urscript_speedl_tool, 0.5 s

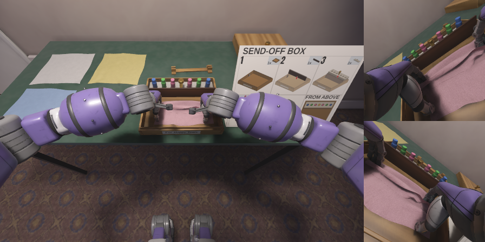R 95 492 346, 0 100 0, -1 0 100, 61, tips 15 12 124, 21 85 126, 4 91 125, -12 82 122. L -104 492 360, 0 100 1, 1 1 -100, 68, tips 15 -5 124, 21 -88 125, 4 -87 126, -12 -89 122. Base. Head 0 58. Camera 1295, 0 85 53, 100 0 0

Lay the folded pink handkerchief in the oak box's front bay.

speedl(in_tool([0.000, -0.007, 0.000, 0.00, 0.00, 0.00]), a=5) # right
rq_move(92) # right
set_thumb([0.000, -0.002, 0.000]) # right
set_index([0.000, 0.000, 0.000]) # right
set_middle([0.000, 0.000, 0.000]) # right
set_ring([0.000, 0.000, 0.000]) # right
speedl(in_tool([0.000, 0.000, 0.000, 0.00, 0.00, 0.00]), a=5) # left
rq_move(76) # left
set_thumb([0.000, 0.000, 0.000]) # left
set_index([0.000, 0.000, 0.000]) # left
set_middle([-0.002, -0.003, -0.001]) # left
set_ring([0.000, 0.000, 0.000]) # left
set_base([0.000, 0.000, 0.000])
set_head([0.00, 0.00])
